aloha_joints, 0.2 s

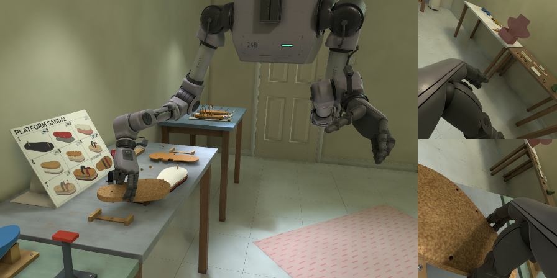R joints -8 23 98 44 -59 -68, 419 -360 77, 21 -22 -95, 52 85 -8, 85, tips 15 -5 125, 25 98 126, 5 92 125, -12 43 56, -28 40 51. L joints -22 -7 139 -25 -58 101, 407 310 352, 84 -29 -45, -22 -95 21, 96, tips 15 12 123, 26 -105 124, 5 -106 125, -16 -106 122, -40 -102 103. Torso joints 626. Base. Camera 1167 337 526, -86 -44 -26, -46 89 3
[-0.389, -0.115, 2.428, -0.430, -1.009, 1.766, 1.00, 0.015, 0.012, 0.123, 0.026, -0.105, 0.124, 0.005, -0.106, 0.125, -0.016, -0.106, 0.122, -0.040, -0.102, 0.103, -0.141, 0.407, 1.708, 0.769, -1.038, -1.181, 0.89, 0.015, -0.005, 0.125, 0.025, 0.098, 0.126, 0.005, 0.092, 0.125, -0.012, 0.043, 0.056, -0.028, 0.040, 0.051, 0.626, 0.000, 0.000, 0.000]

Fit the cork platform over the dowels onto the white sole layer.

[-0.389, -0.120, 2.427, -0.434, -1.007, 1.764, 1.00, 0.015, 0.012, 0.123, 0.026, -0.105, 0.124, 0.005, -0.106, 0.125, -0.016, -0.106, 0.122, -0.040, -0.102, 0.103, -0.273, 0.543, 1.797, 1.000, -1.038, -1.315, 0.73, 0.016, 0.030, 0.126, 0.024, 0.084, 0.128, 0.005, 0.069, 0.121, -0.012, 0.043, 0.056, -0.028, 0.040, 0.051, 0.626, 0.000, 0.000, 0.000]
